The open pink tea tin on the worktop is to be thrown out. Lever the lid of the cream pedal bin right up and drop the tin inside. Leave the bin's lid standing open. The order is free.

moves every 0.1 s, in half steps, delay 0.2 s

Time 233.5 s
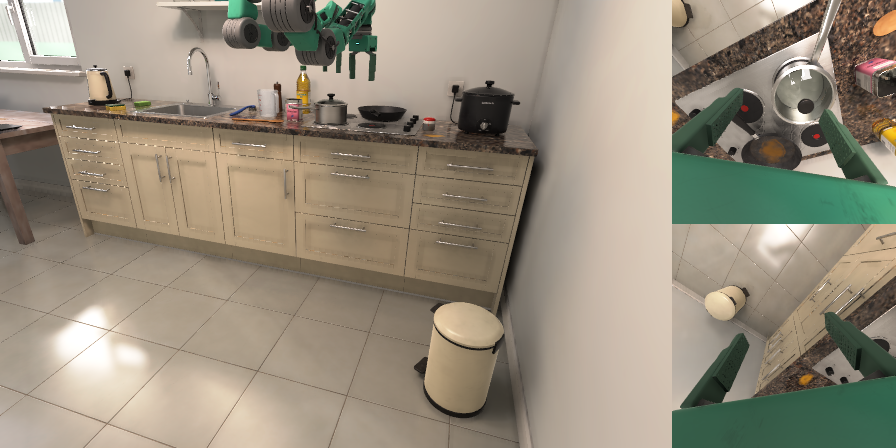C525 R525526642504600502437501578103e483499563 L491526755502600502440499580104e435491682

R551522481502462480460 L414542563510470494500
R552522478499462479460 L413544564510470494500
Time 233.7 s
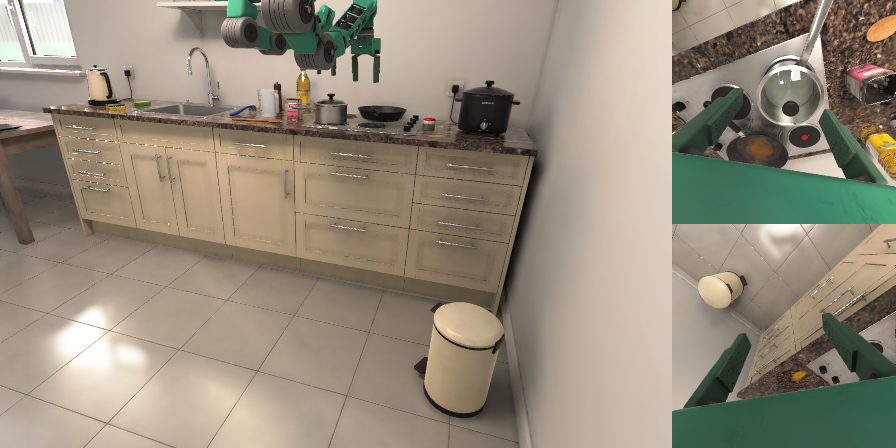C525 R530528641509600504428503570089e482502562 L483530761504600505432499574104e432495682

R550522475498464480460 L414542563510470494500e471524494
R552518474495464480460 L414544566510468494500
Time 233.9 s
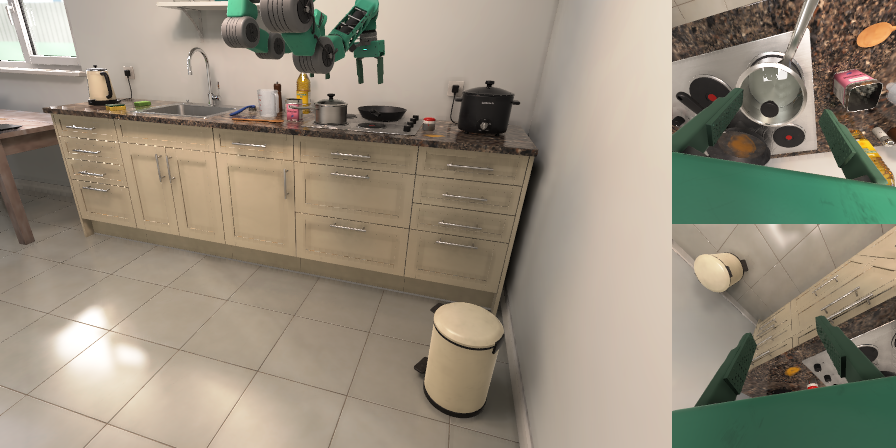C525 R535530638515599506420508560071e481505560 L475534767505599509425498566104e429499682

R552518471493464481460 L414542566510468494500
R553518468490464480460 L414544566510470494500
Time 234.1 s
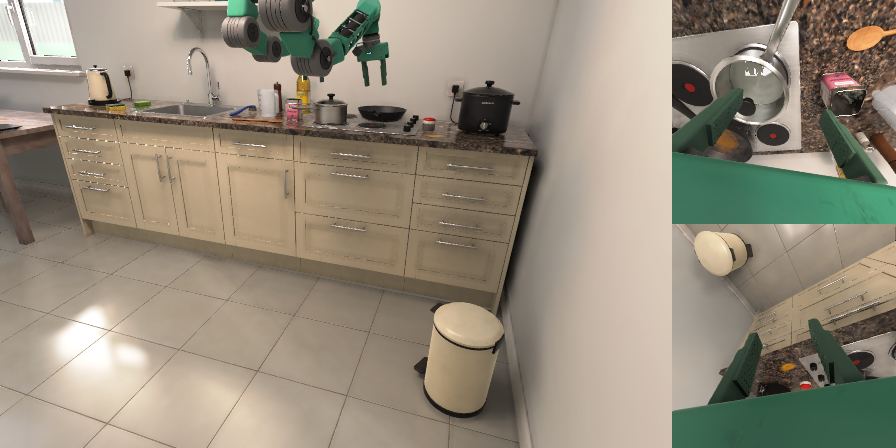C525 R540532636520598507415514550053e480506558 L467538773507599512419498558104e426501682

R550516467489466478460 L416542562510470494500
R548514464488468479465e481500476 L419542560510472494500
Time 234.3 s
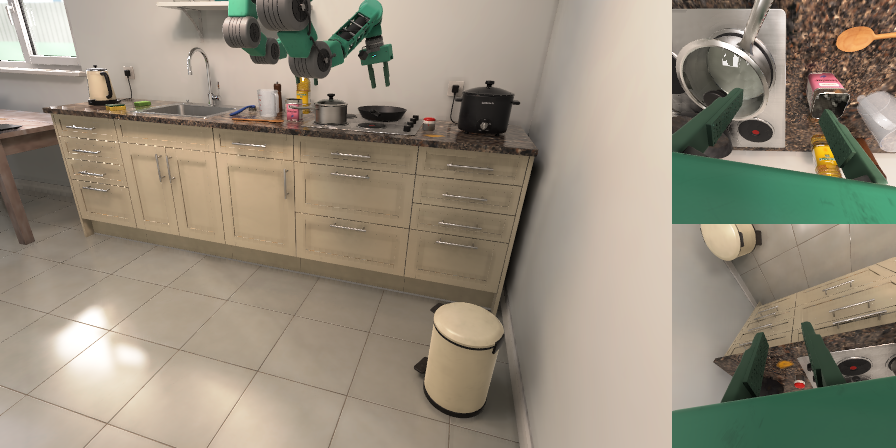C525 R545534633526596507410521538035e479507556 L458542780507598516413498549104e424503682

R549514461486468480500 L424538555510474494500
R542510465485472483500 L438530544509478495500
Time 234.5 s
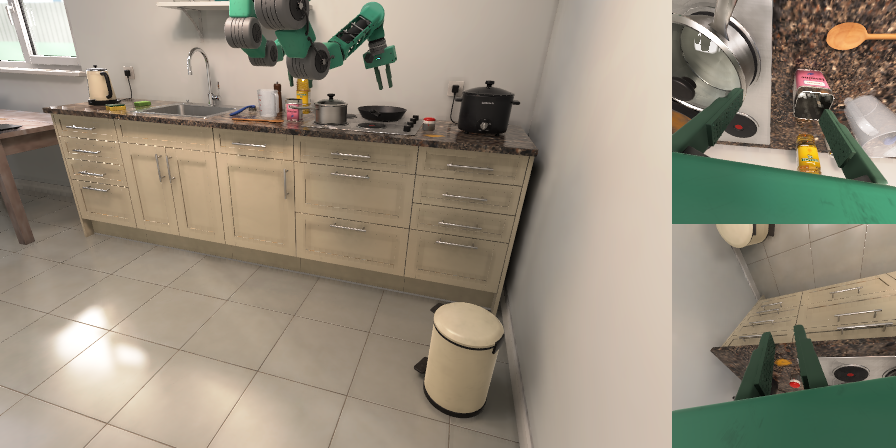C525 R549535629532595506408529527017e477507554 L450546785508598520408499540104e423505683

R535510472487478487500 L455522534505484497500
R519506484492488491500 L476512519503492498500
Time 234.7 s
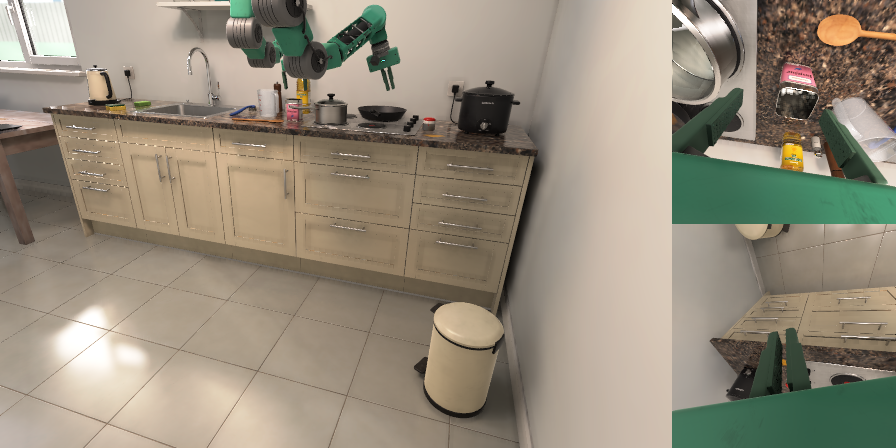C525 R554536626536593505408535516000e476507552 L444550790508597523406500533104e421506684

hold
R500498500
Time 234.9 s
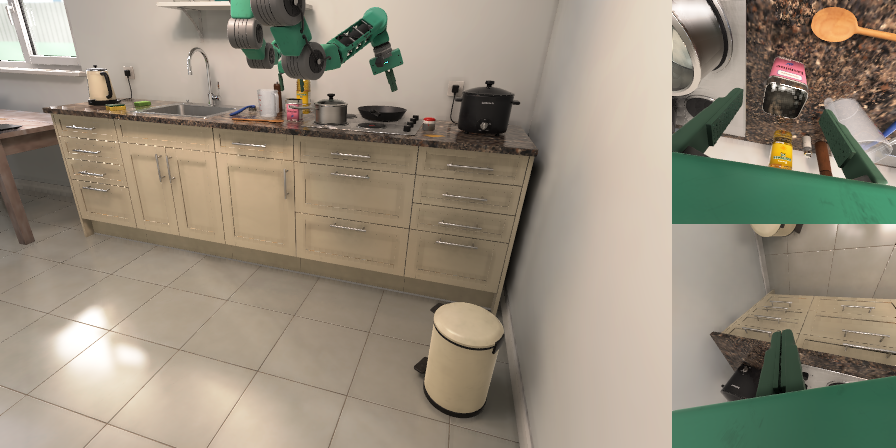C525 R556537624539592504408538510000e475507551 L441551793508597524405500530104e420507685

hold
hold
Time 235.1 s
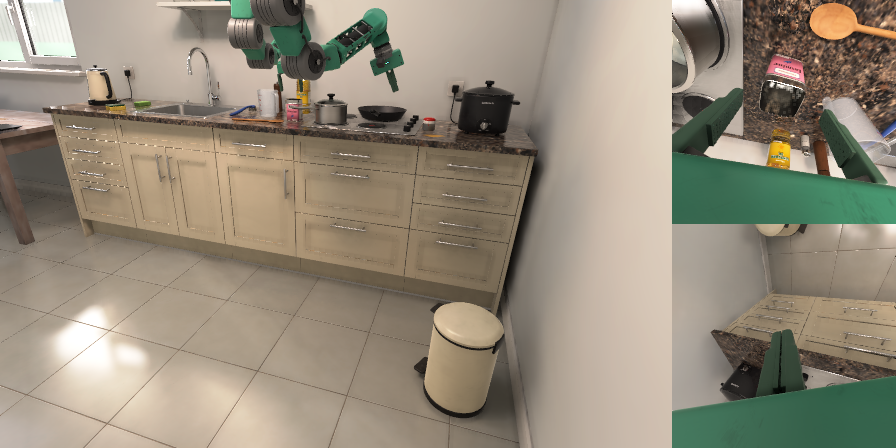C525 R556537624540592504409539510000e475508551 L441551792508597525405500530104e420507685

hold
L503522510
L506546517
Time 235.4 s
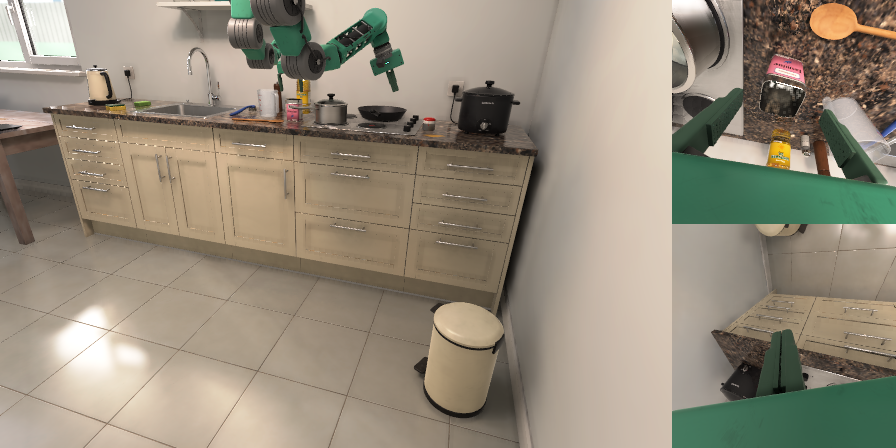C525 R556537624540592504409539510000e475507551 L441551793508597525405500530104e420507685

L511568526
L511574531
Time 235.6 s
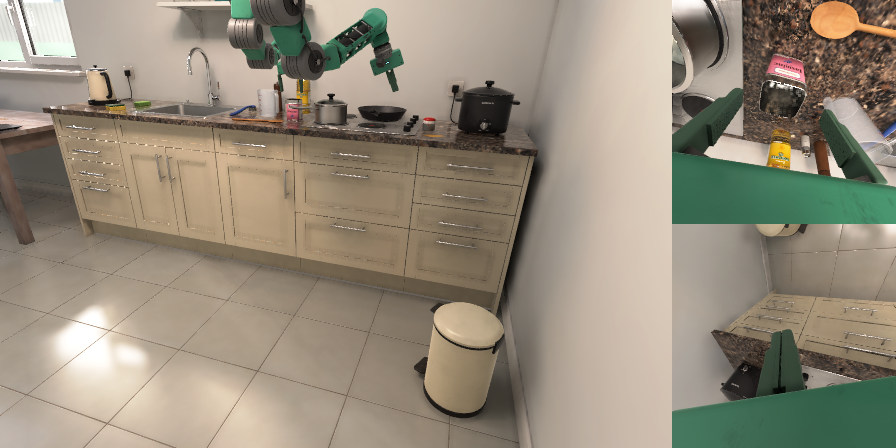C525 R556537624540592504409539510000e475507551 L441555794508597525405500530104e421507686

L512578532
L511580531
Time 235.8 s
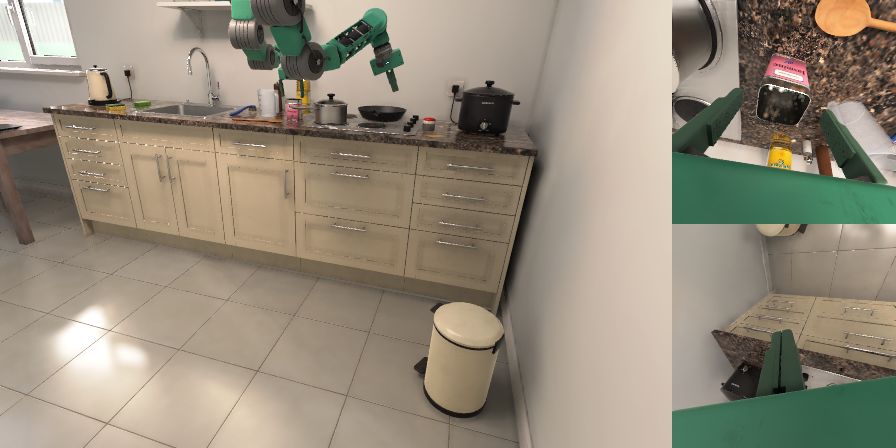C525 R556537624540592504409539510000e475507551 L442562797508597524405500530104e421508688

L509568527
L508552521501502502500
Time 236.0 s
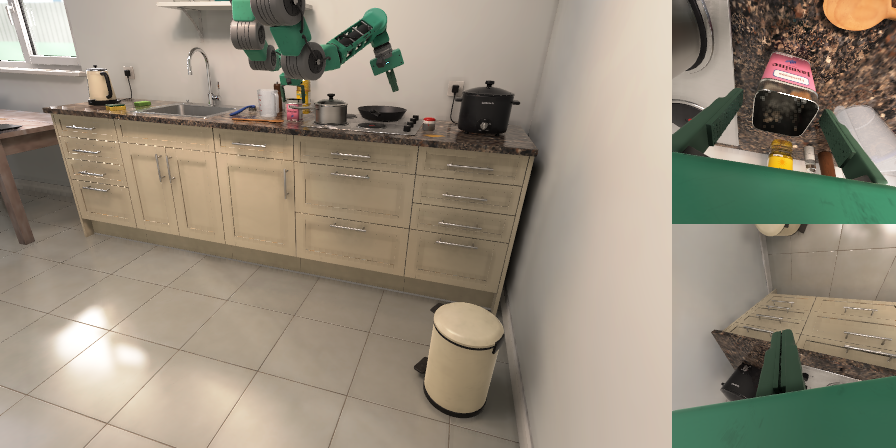C525 R556537624540592504409539510000e475507551 L444570800508597524405500530104e422509691

L504528511
L502512503
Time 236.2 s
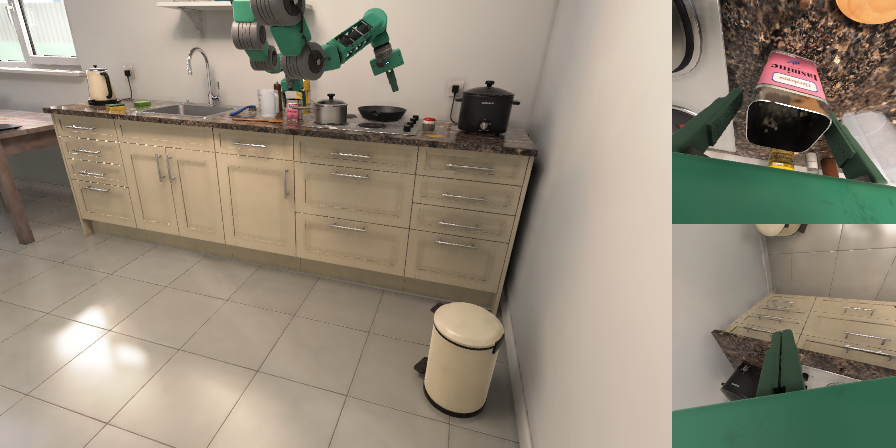C525 R556537624540592504409539510000e475507551 L444575802508597524405500530104e422509694

L498502501
L498502501500500500460
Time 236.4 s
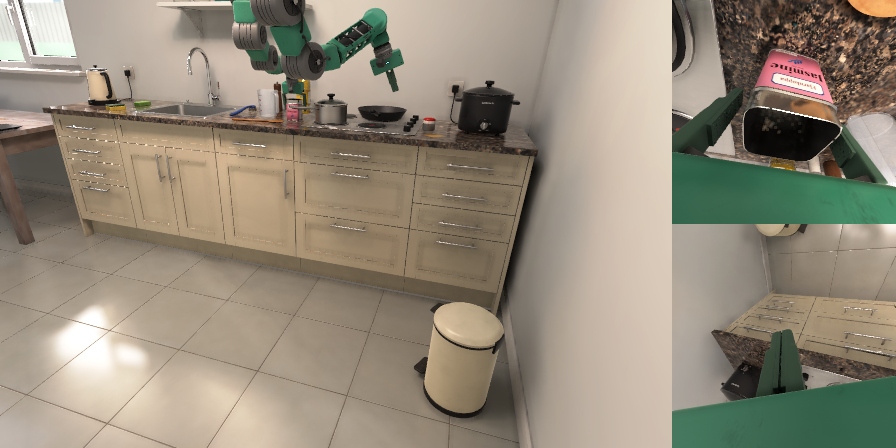C525 R556537624540592504409539510000e475507551 L445577803507597525405500531104e423509694

L500500500500500500460
L500500500500500500460
hold
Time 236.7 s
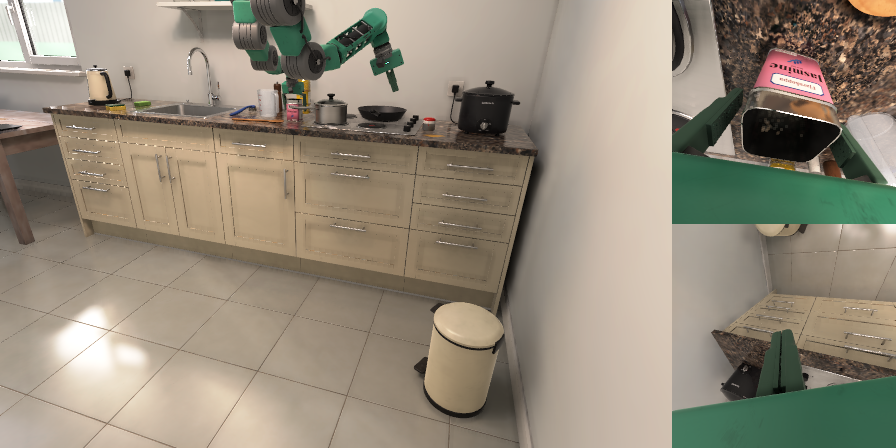C525 R556537624540592504409539510000e475507551 L445577803507597525405499531104e423509694

hold
L500500500500500500464
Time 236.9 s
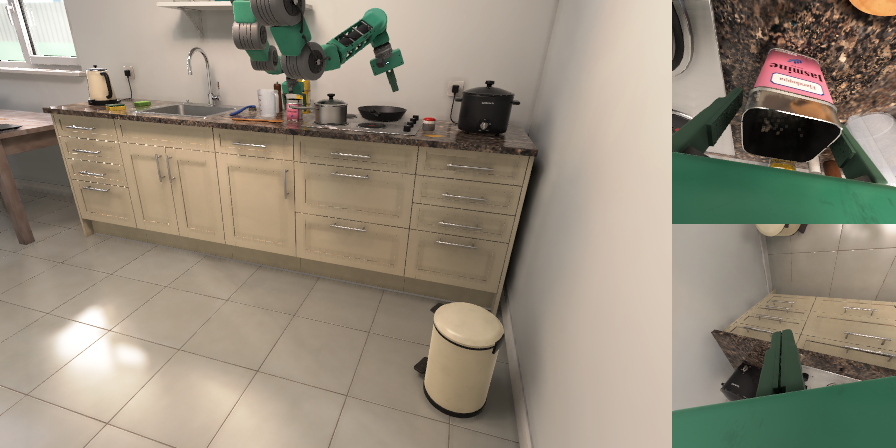C525 R556537624540592504409539510000e475507551 L445577803507597525405499531102e423509694

hold
hold
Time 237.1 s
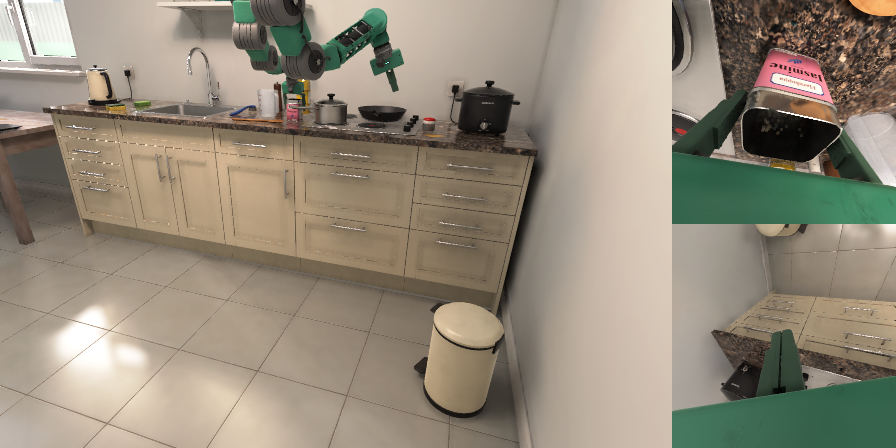C525 R556537624540592504409539510000e475507551 L445577803507597525405499531086e423509694

hold
hold
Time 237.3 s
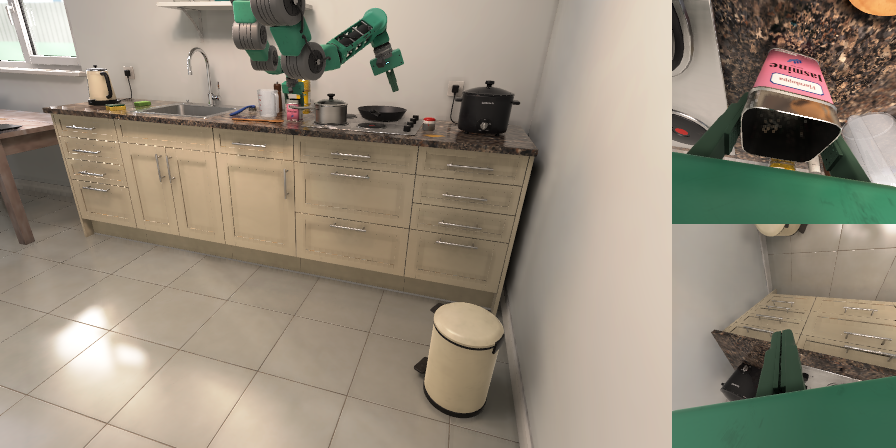C525 R556537624540592504409539510000e475507551 L445577803507597525405499531074e423509694

hold
hold
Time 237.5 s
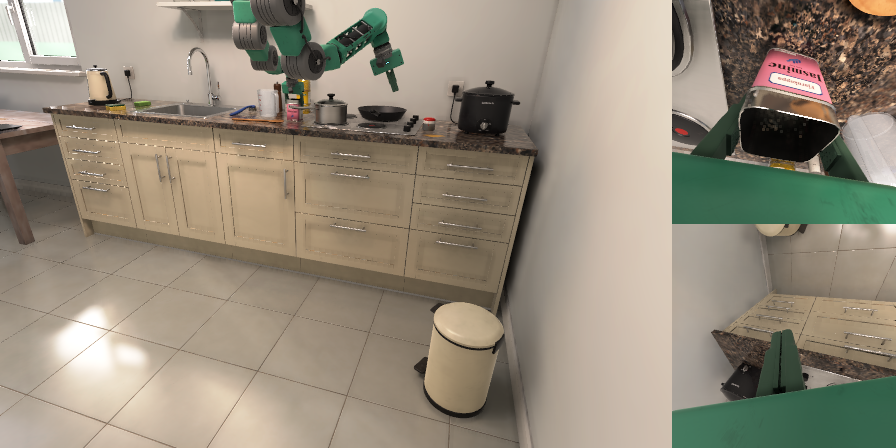C525 R556537624540592504409539510000e475507551 L445577803508597525405500531074e423509694

hold
hold
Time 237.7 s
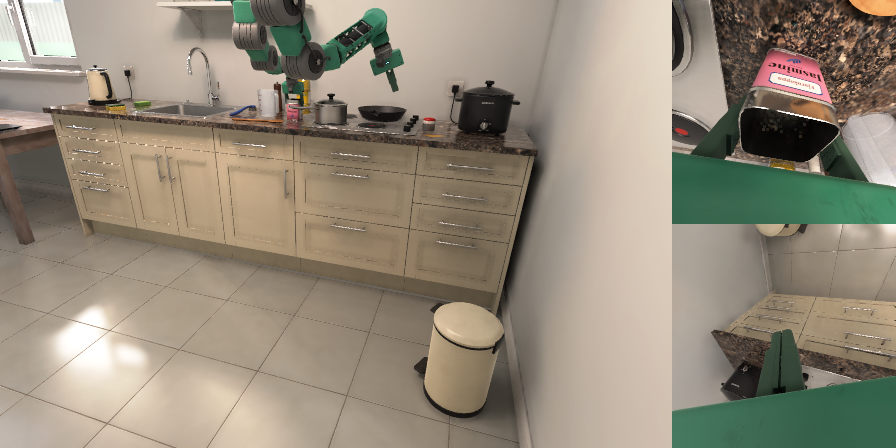C525 R556537624540592504409539510000e475507551 L445577803508597525405500531074e423509694

L499500498
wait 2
L498500501
hold
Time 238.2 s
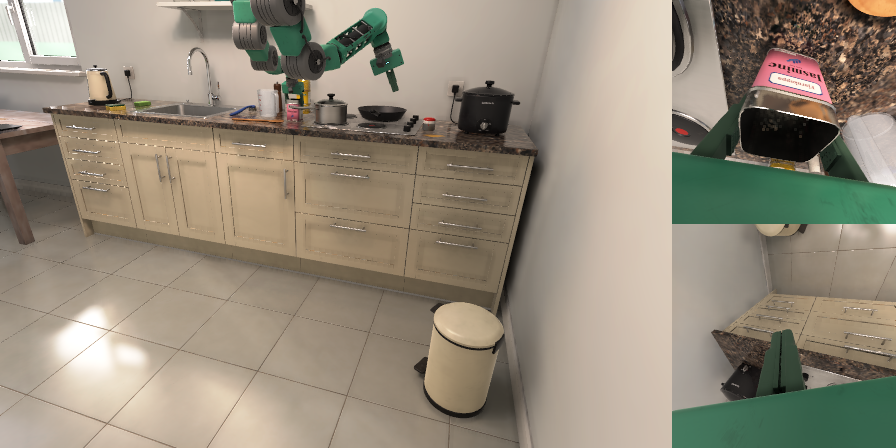C525 R556537624540592504409539510000e475507551 L444577803508597525405500531074e423509694

hold
R508502493496494498500 L500476500
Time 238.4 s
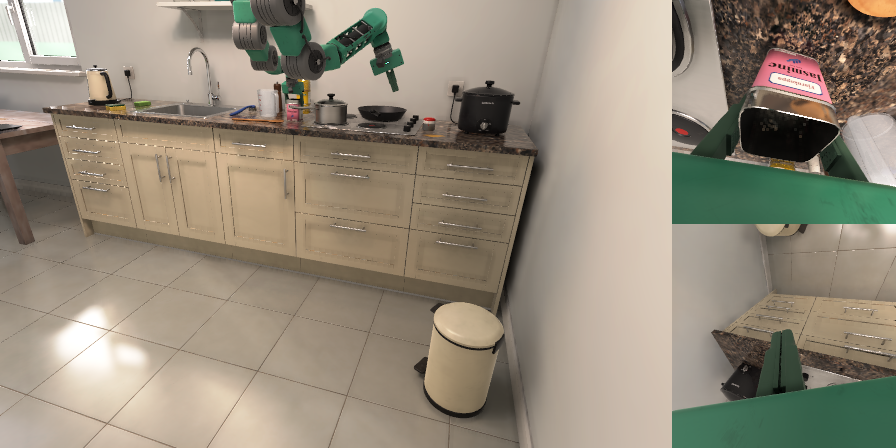C525 R556537624540592504409539510000e475507551 L444577803508597525405500531074e422509694

R517504485494490494500 L500448500
R525506476489484490500 L501414502
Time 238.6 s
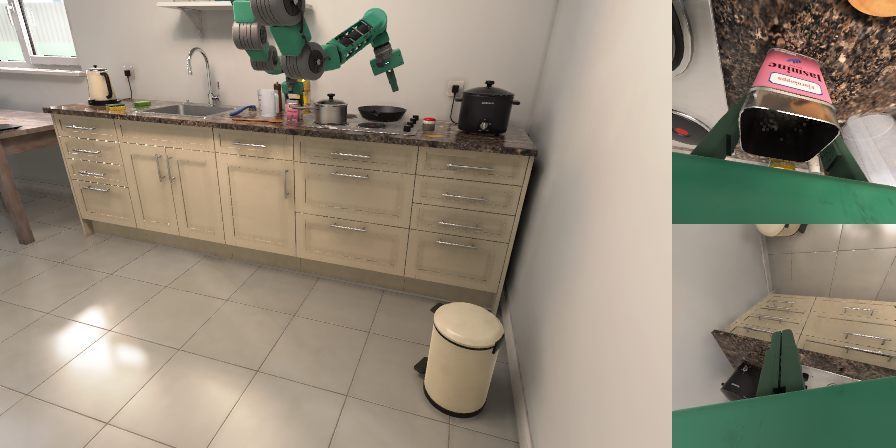C525 R557537624540592504409540509000e475508551 L444576802508597524405500531074e422509694

R528506474487482489500 L499394503
R530508468484480489500e491510493 L501382502e501470506
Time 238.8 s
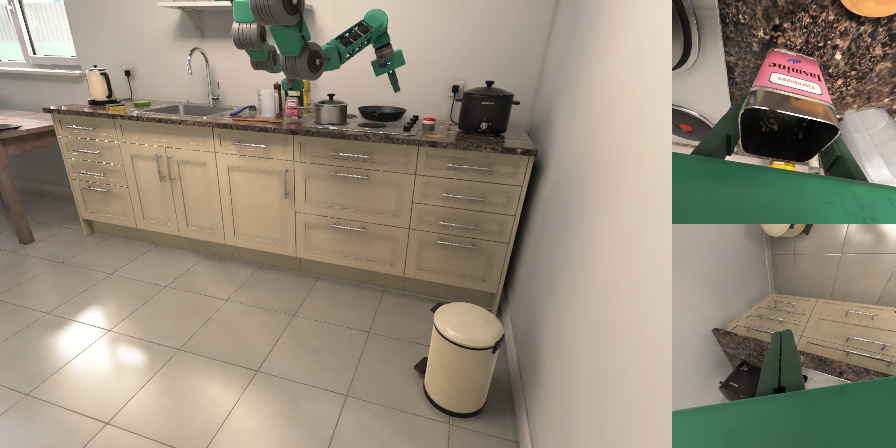C525 R559537622543590503410542504000e474508550 L444569802507597525405500531074e422508694

R532506467484480489500e491514493 L502378499e501466509
R532504467483480487500e489510493 L507378489499502498500e502468503
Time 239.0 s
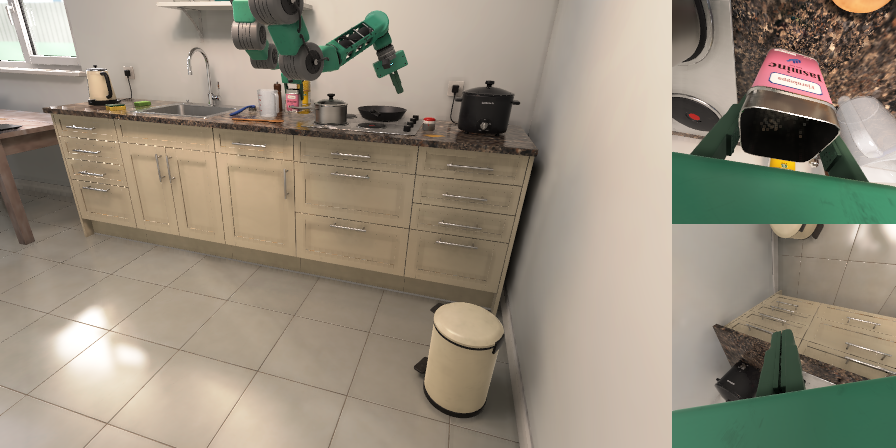C525 R562538618545589501411545495000e473508550 L444558802507597525405499531074e422506694

R532504467481480488500e492504495 L512384474499506498500e503472493
R528506465479482489500 L525400448500510500500
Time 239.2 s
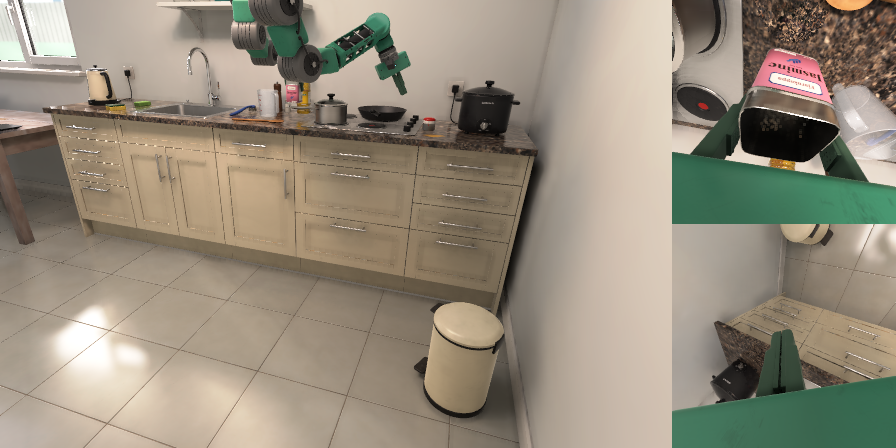C525 R565539615549587500414548487000e472510549 L445547802508597525405500531074e423503695

R528506465480482491500e490512495 L535420426500516500500
R527504463480482491500 L543450404500520500500
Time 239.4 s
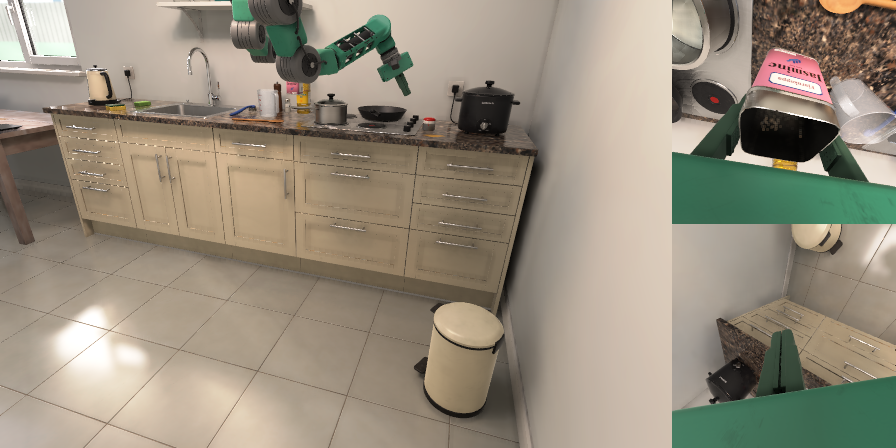C525 R568539612552585497417550478000e471510548 L446536798509596525406500534074e423500693

R527502463480482491500e493508497 L547472395498522501500e497508425
R526502461479484492500 L551488390498522501500e494506420
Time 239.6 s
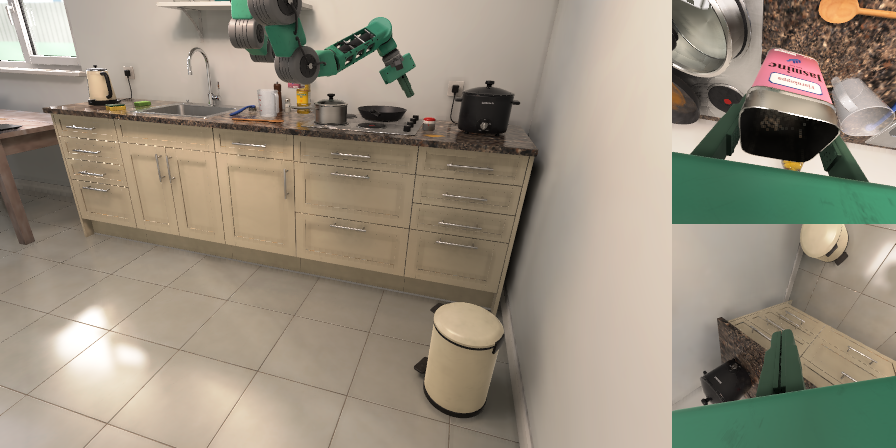C525 R570540608555583495420551469000e470511548 L450531789510596525408500540074e423502687

R527502463479484492500 L551494390497524499500
R524504462477484493500 L550498389499524498500
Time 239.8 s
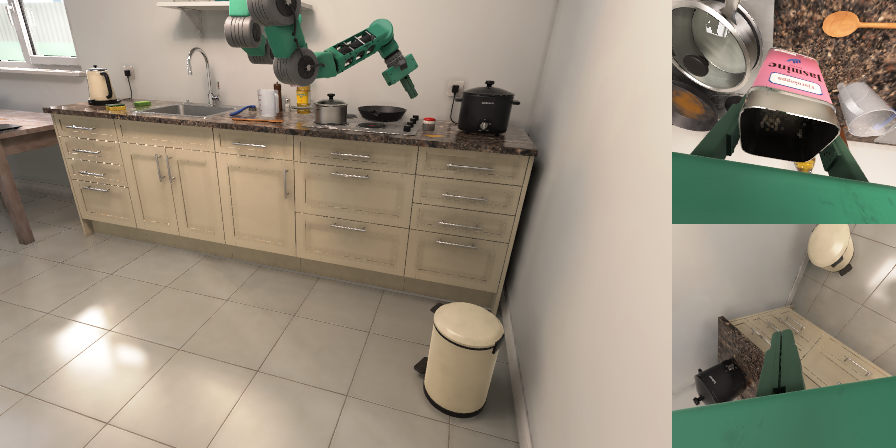C525 R573540605557581492423551461000e469511547 L455529779511597524411499546074e422502679

R521504462477484493500 L550500389499524498500
R521502462477486493500e491510496 L550500389500524500500
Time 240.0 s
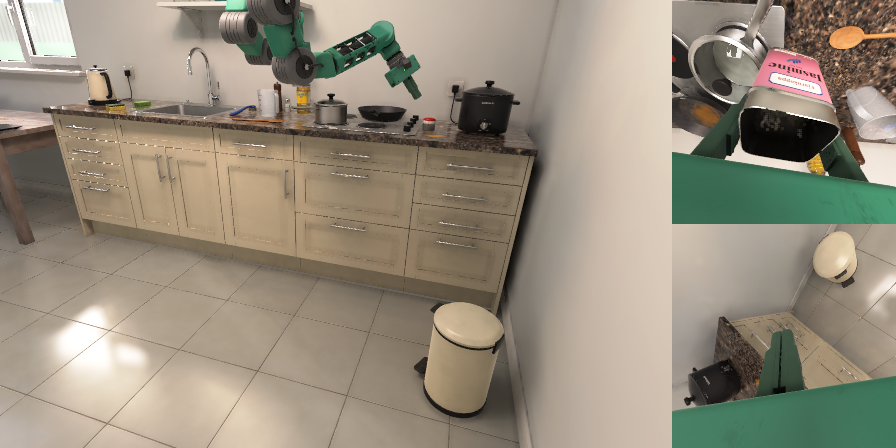C525 R575540601560579489427549453000e468511547 L460529768514596522415500553074e421504671

R523500461477486493500 L550500389498524501500e476504433
R521500462475486494500 L551500388498524501500e471500436
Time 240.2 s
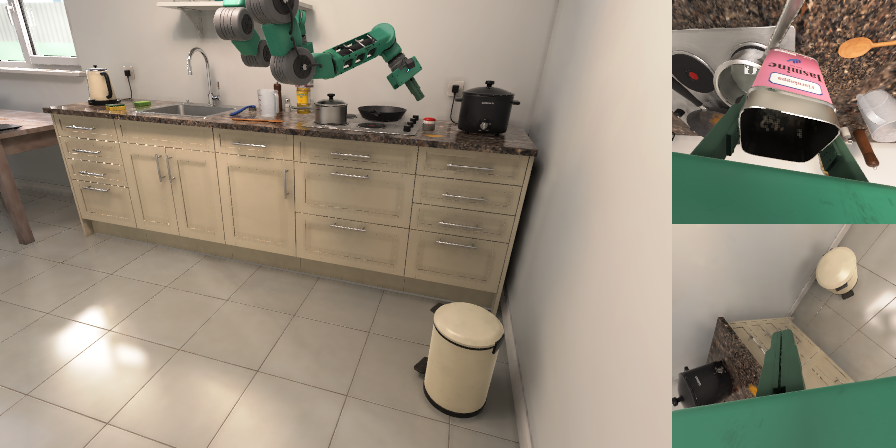C525 R577541597562577487430547446000e467511547 L464529757516596522420500559074e419505664

R521500462476486496500 L551498388497524499500e467496441
R519504461475488497500 L550502386499524498500e464506447
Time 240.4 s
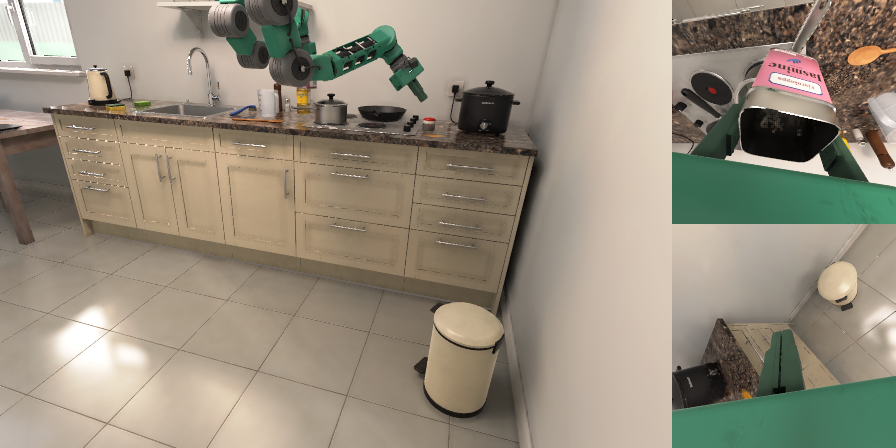C525 R579540593565575483434544439000e466511546 L469529747517597520424499565074e416505658

R517500459475488497500e496502500 L549500387500524500500e464514459
R517498459475488497500 L550500389500524500500
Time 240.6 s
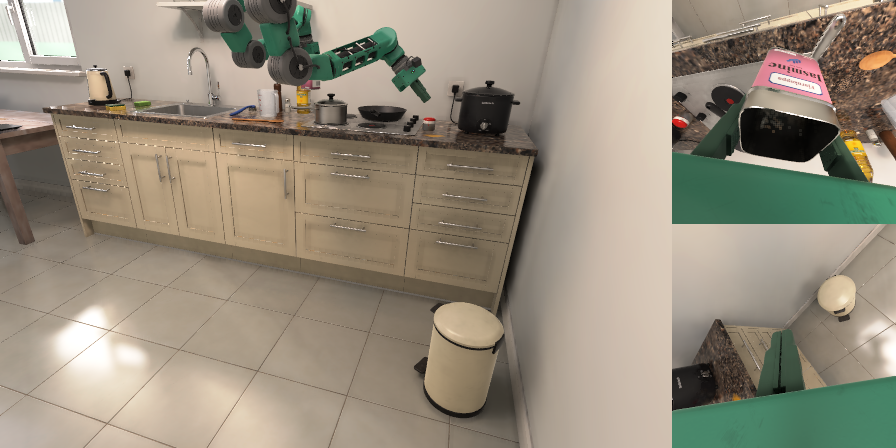C525 R581541589566572480437539433000e465511546 L474529736518597519430500571074e413505652

R517498459474488499500 L550498386498524501500
R516500460474488499500 L549500387497524499500
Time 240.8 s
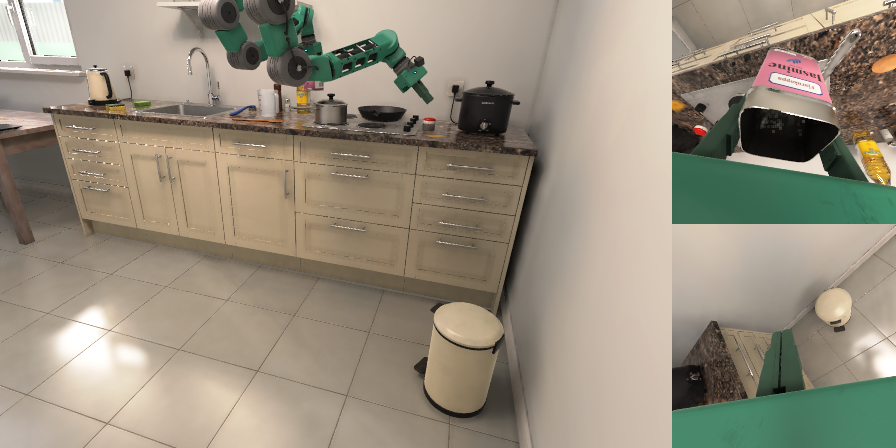C525 R583541586568570477440533427000e464511546 L478529725520596518435499576074e409507649

R516500460474490499500 L549500387497524499500
R513500460474490499500 L550500389499524498500
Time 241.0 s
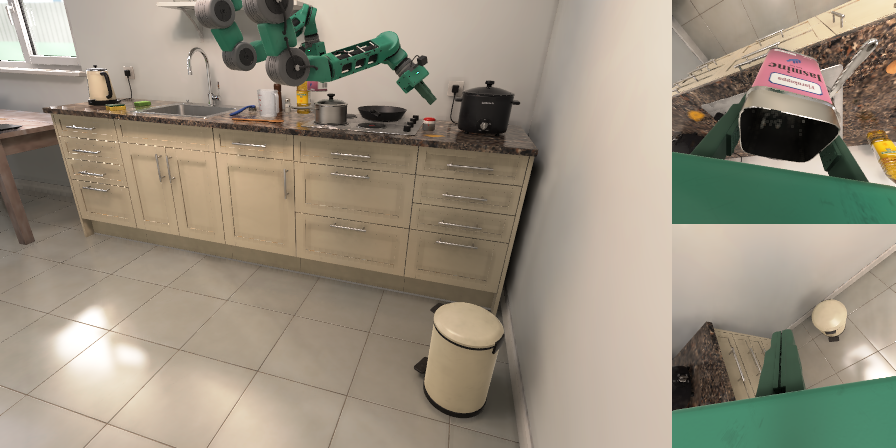C525 R585541582569568473443527422000e463511546 L483529714521597516442499581074e405507647

R513498460474490499500 L550500389500522500500
R513498460473490502500 L548500390500522500500
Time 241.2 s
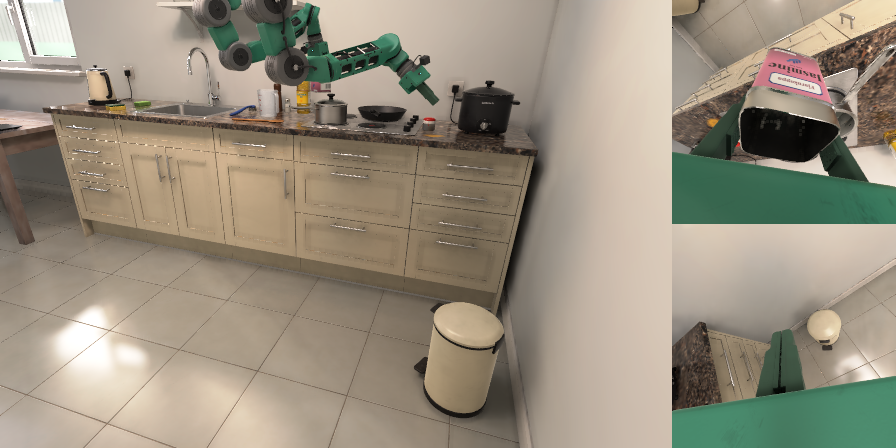C525 R586541578570565470446520418000e463511547 L487529703522597514448500585074e402508647

R513498460473492502500 L543500397498522501500
R510498466478492502500 L537498417497518499500
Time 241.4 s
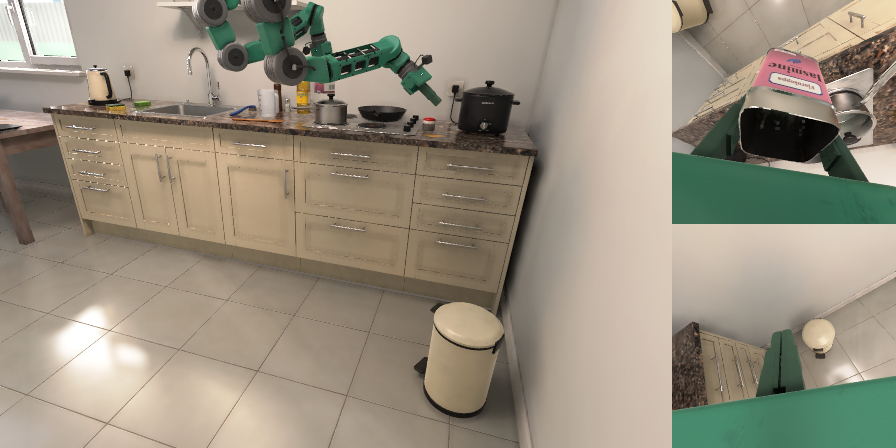C525 R587541574570563467449512415000e462511547 L492529693523597513454499589074e399508649

R507500473482494501500 L526498442497512499500
R502500485 L514500468499506498500
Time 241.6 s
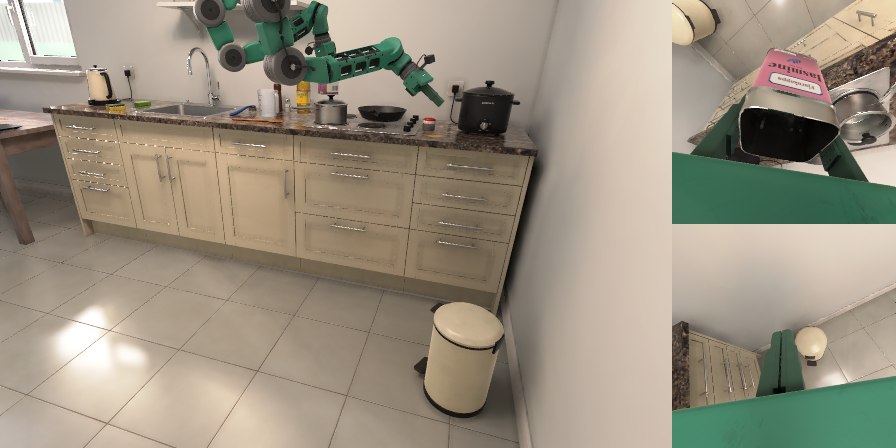C525 R588540570571560463451505413000e461511547 L496529684523597511460499592074e399508651

R501500495496500500500 L506500487
L501498497500502500500
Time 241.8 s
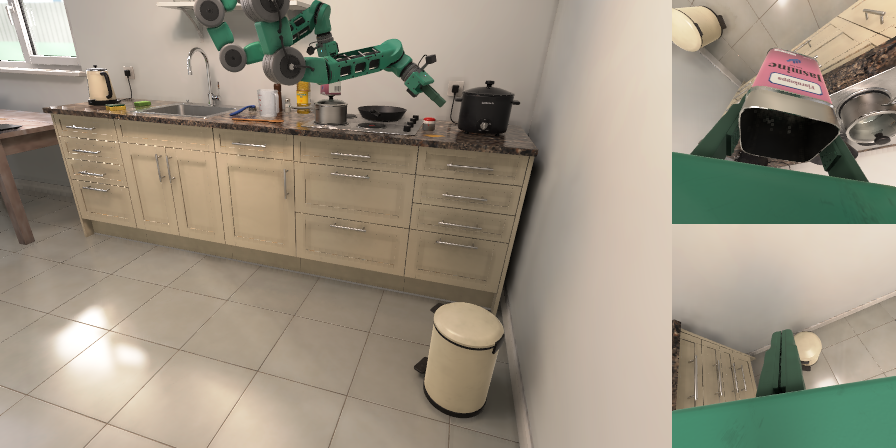C525 R589540568571559462452500412000e461511547 L497529680524597510462500593074e399509652

hold
hold
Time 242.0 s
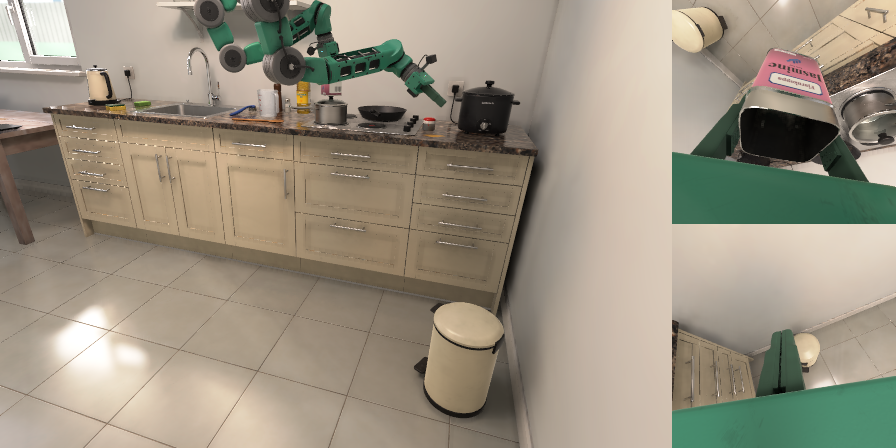C525 R589540568571559461452500412000e461511547 L497529680524597510463500593074e399509652

hold
hold
hold
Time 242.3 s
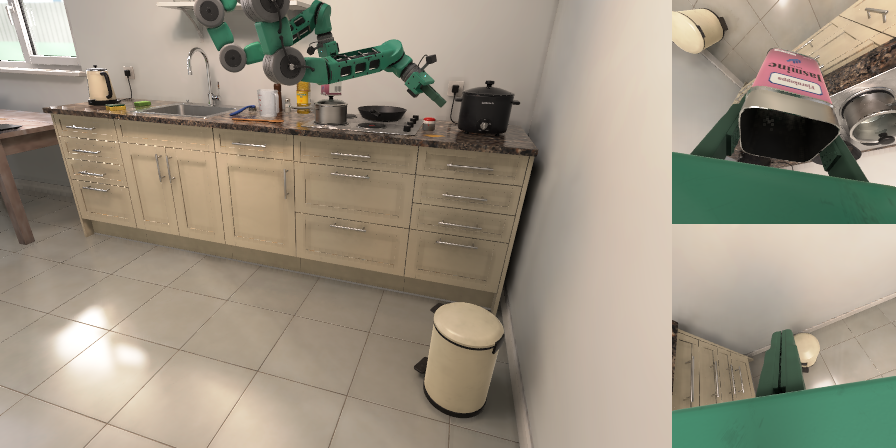C525 R589540568571559461452500412000e461511547 L497529680524597510463500593074e399509652

R501500502 L503498501
hold
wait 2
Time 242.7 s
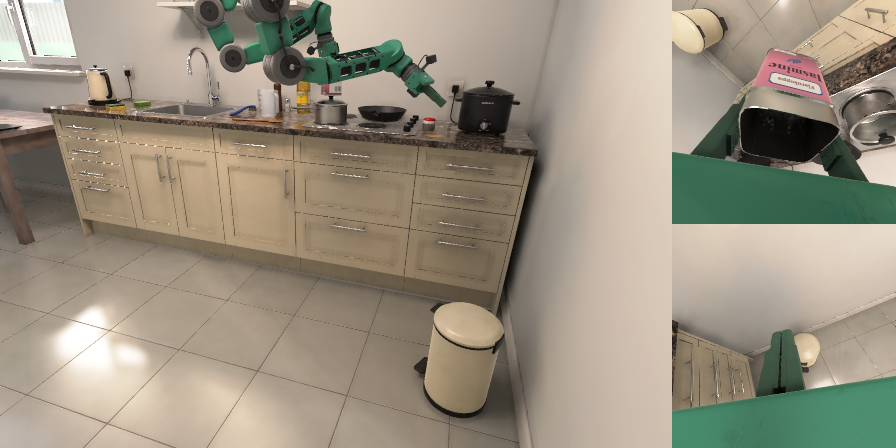C525 R589540568571559461452500412000e461511547 L498529680524597510463500593074e400509652

hold
Re497516499 L500500500e505514501
R500506500 L500506500e505520501
R500512500 L501512502e503522501
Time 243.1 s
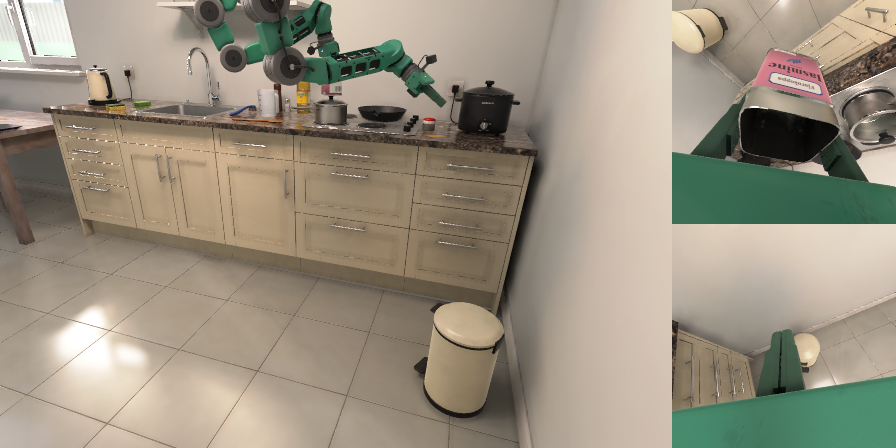C525 R589540568571559461452500412000e461511547 L498529680524597510463500593074e400509652

R500520500e500528500 L498520501e500522500
R500528500e500520500 L498526501e500528500
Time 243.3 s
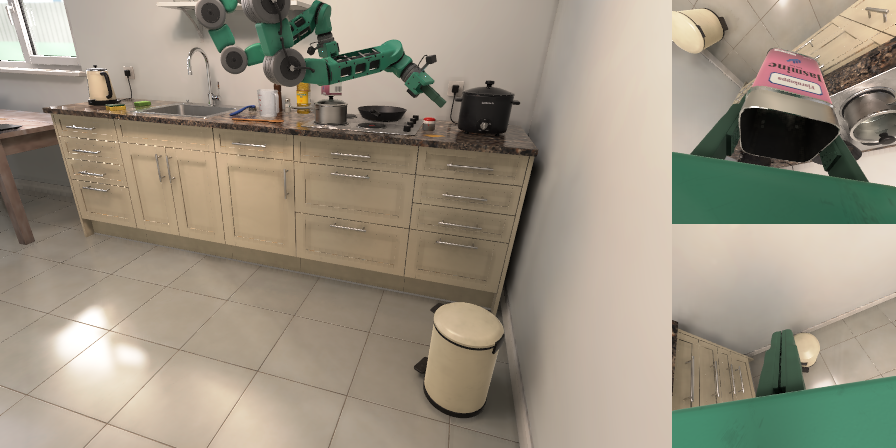C525 R589541568571559461452500412000e461513547 L498530680524597510463500593074e401512652

R500536500e500540500 L500534500e500534500
R500540500e500548500 L500540500e500540500
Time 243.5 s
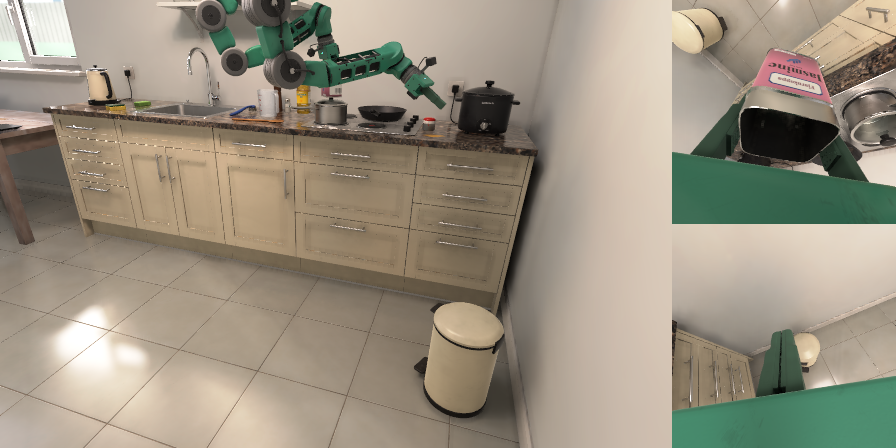C525 R589543568571559461452500412000e461516547 L498532680524597510463500593074e401514652

R500548500e500560500 L500548500e500550500
R500552500e500556500 L500550500e500554500
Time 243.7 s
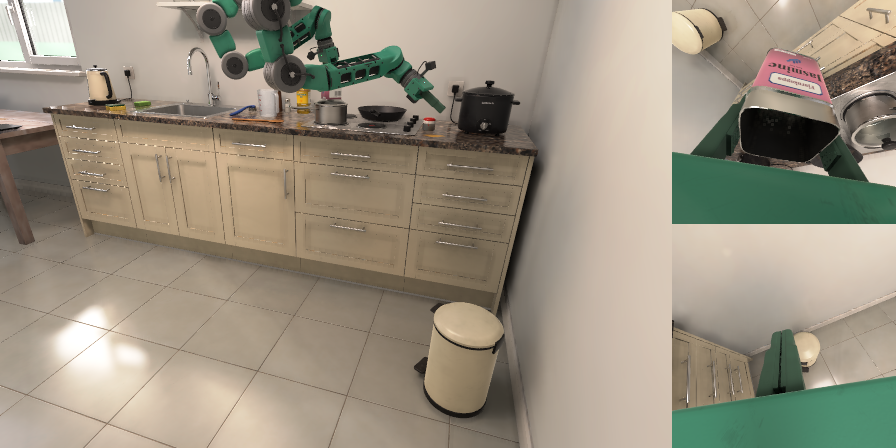C525 R589547568571559461452500412000e461520547 L498536680524597510463500593074e400518652

R500560500e499554498 L500558500e500556500
R501564502e499554498 L500564500e497556499
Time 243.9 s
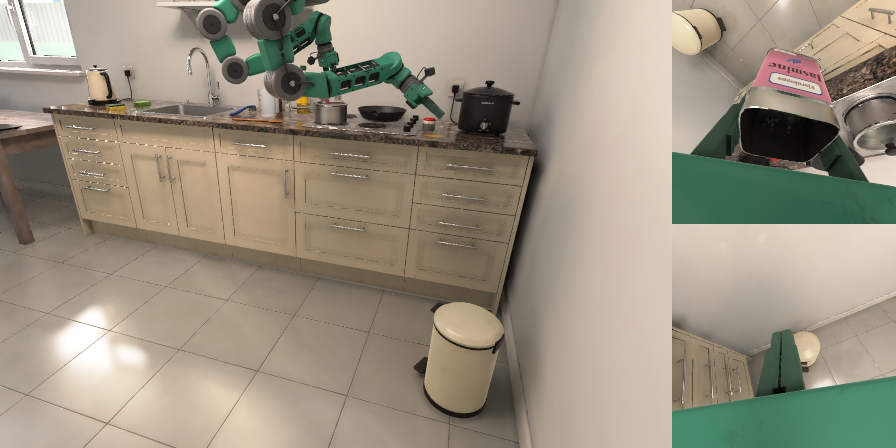C525 R589552568571559461452500412000e461525547 L497541680524597510463500593074e400523652

R500562500e499552498 L500560500e497554499
R500556500e499552498 L500554500e498552501
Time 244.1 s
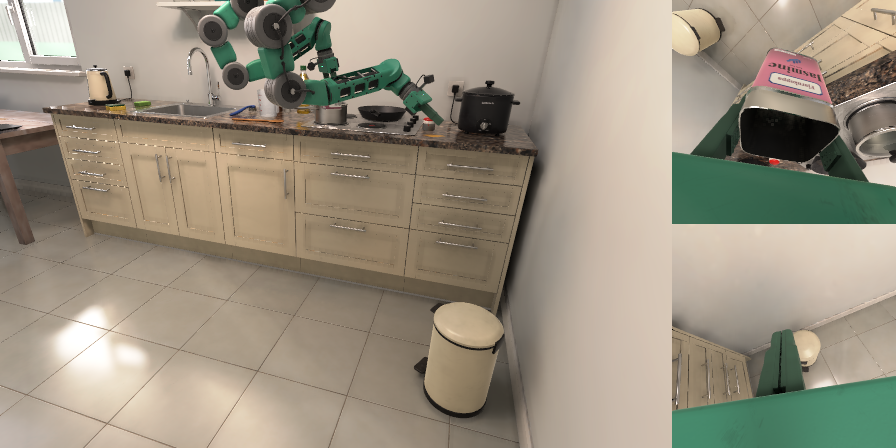C525 R589558568571559461452500412000e461531547 L498547680524597510463500593074e400529652

R500552500e500552500 L500548500e500552500
R500548500e500552500 L500548500e501550502
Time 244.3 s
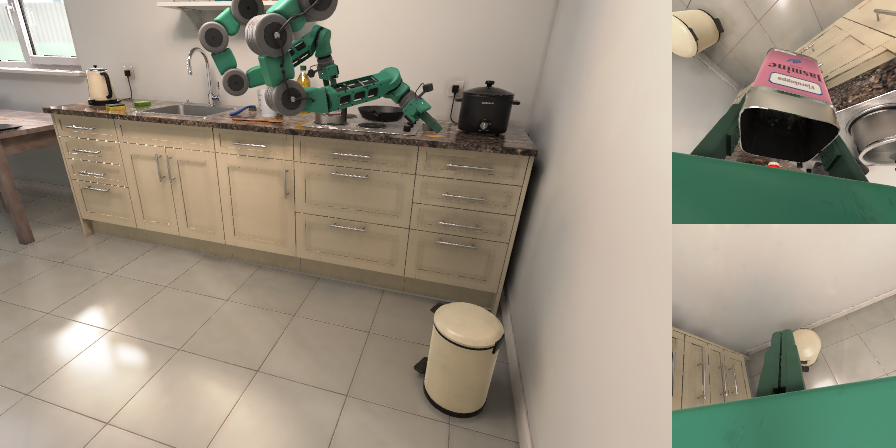C525 R589564568571559461452500412000e461536547 L498553680524597510463500593074e400534652

R500548500e500550500 L500546500e501550502
R500548500e500550500 L500548500e500548500
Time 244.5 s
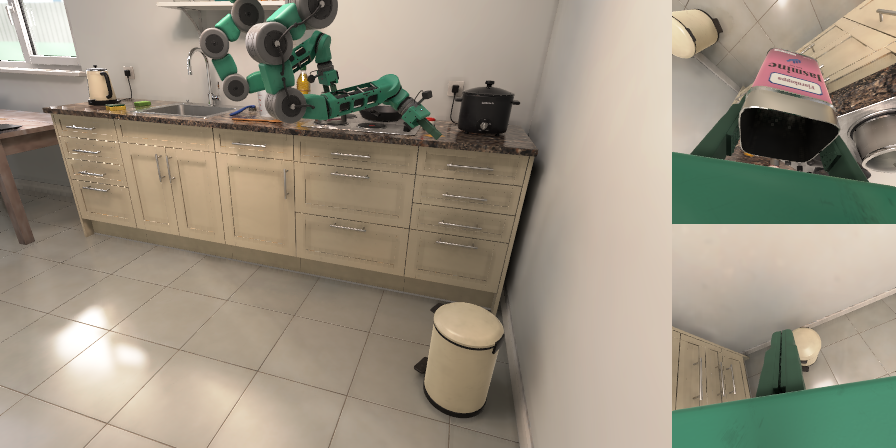C525 R589569568571559461452500412000e461541547 L497558680524597510463500593074e400539652

R500550500e500550500 L500548500e500550500
R500552500e500550500 L500550500e500550500
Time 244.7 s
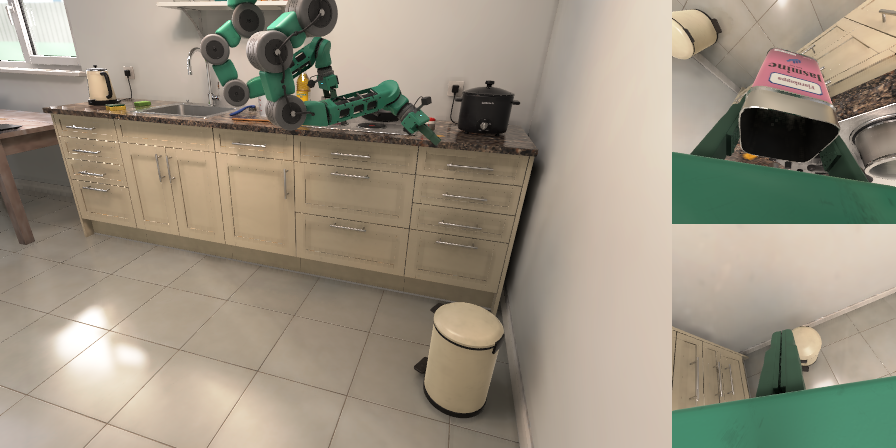C525 R589573568571559461452500412000e461546547 L498562680524597510463500593074e400544652

R500550500e500550500 L500546500e500550500
R500550500e500550500 L500548500e500548500
